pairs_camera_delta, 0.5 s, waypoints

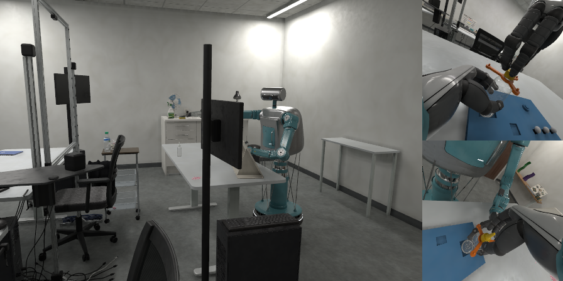R 165 34 2689, -1 99 17, 78 11 -61, 30, tips 15 24 124, 24 69 125, 7 70 125. L 166 116 2701, -40 18 90, 91 -5 41, 27, tips 16 -26 124, 24 -67 125, 7 -68 125. Base. Camera 626, 1 -99 -17

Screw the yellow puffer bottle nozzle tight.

R: position x=+0 y=+0 z=-1 rotation rx=+1.1 ry=-60.3 rz=-10.3 thumb thumb_x=+0 thumb_y=+0 thumb_z=+0 index index_x=+0 index_y=-1 index_z=+0 middle middle_x=+0 middle_y=+0 middle_z=+0 | L: position x=+0 y=+0 z=+0 rotation rx=+0.0 ry=+0.0 rz=-0.1 grip=-15 thumb thumb_x=+0 thumb_y=-11 thumb_z=-2 index index_x=-1 index_y=+5 index_z=-1 middle middle_x=+0 middle_y=+6 middle_z=-2 | base forward=+0 left=+0 turn_left=+0.0
